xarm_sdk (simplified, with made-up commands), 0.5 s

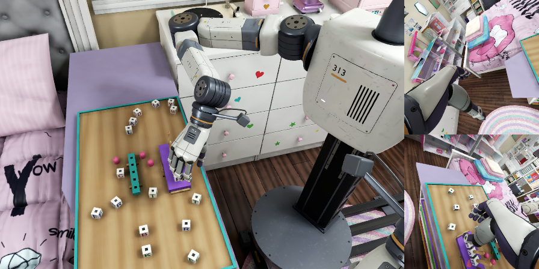R 473 -185 888, 0 -1 -100, 96 29 0, 42, tips 15 18 124, 21 75 125, 4 76 125, -13 76 122, -28 78 109. L 575 245 1093, 0 0 -100, -100 0 0, 96, tips 15 12 123, 21 -106 124, 4 -106 125, -13 -107 122, -28 -104 102. Base. Camera 779 212 1546, -45 -53 -72, -77 64 1
right.set_servo_cartesian([473.0, -185.4, 888.4, -180.0, 0.7, 106.8])
right.set_gripper_position(374)
right.move_thumb(15.2, 18.1, 124.4)
right.move_index(20.7, 75.1, 125.4)
right.move_middle(4.2, 75.5, 125.4)
right.move_ring(-12.6, 76.1, 122.0)
right.move_little(-27.7, 77.9, 109.4)
left.set_servo_cartesian([575.1, 244.6, 1092.8, 180.0, 0.0, -90.0])
left.set_gripper_position(850)
left.move_thumb(15.1, 12.0, 123.1)
left.move_index(21.1, -105.7, 124.2)
left.move_middle(4.0, -106.2, 125.3)
left.move_ring(-12.5, -106.9, 121.5)
left.move_little(-28.1, -104.4, 102.2)
base.move(0.0, 0.0, 0.0)

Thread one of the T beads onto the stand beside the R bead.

right.set_servo_cartesian([475.5, -167.1, 808.8, -179.8, 0.2, 121.3])
right.set_gripper_position(375)
right.move_thumb(14.9, 17.8, 124.3)
right.move_index(20.6, 75.5, 125.4)
right.move_middle(4.3, 75.8, 125.4)
right.move_little(-27.8, 77.7, 109.5)
left.set_servo_cartesian([575.3, 244.2, 1093.4, 180.0, 0.0, -90.0])
base.move(0.1, 0.1, 0.0)
